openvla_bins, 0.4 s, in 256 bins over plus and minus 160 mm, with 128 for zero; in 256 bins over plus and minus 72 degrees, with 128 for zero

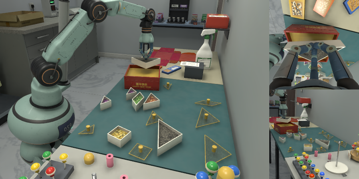R 71 -204 1309, -1 94 35, 83 20 -53, 0, tips 0 -7 146, 6 2 146, -8 5 147. Base. Camera 537, 0 -90 -44

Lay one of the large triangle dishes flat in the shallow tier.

126 130 141 127 132 130 1 128 128 128 128 128 128 128 128 128 128 128 128
